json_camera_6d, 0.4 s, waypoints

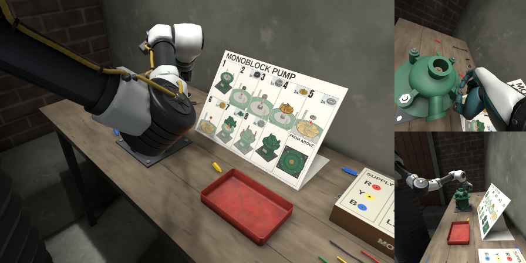R -71 -118 882, -7 83 56, -18 -56 81, 8, tips 18 31 106, 19 63 108, 7 43 64, -10 41 58, -22 40 52. Base. Camera 592, -1 -82 -57
{"arm": {"position": [-0.071, -0.118, 0.882], "rotation": [-0.981, 0.040, -0.191, -0.180, -0.562, 0.808], "gripper": 0.008, "thumb": [0.018, 0.031, 0.106], "index": [0.019, 0.063, 0.108], "middle": [0.007, 0.043, 0.064], "ring": [-0.010, 0.041, 0.058], "little": [-0.022, 0.040, 0.052]}, "base": [0.000, 0.000, 0.000]}

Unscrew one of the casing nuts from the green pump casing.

{"arm": {"position": [-0.070, -0.117, 0.882], "rotation": [-0.824, -0.370, 0.428, 0.561, -0.433, 0.705], "gripper": 0.007, "thumb": [0.018, 0.032, 0.106], "index": [0.018, 0.062, 0.108], "middle": [0.006, 0.043, 0.074], "ring": [-0.010, 0.041, 0.064], "little": [-0.021, 0.039, 0.059]}, "base": [0.000, 0.000, -0.001]}
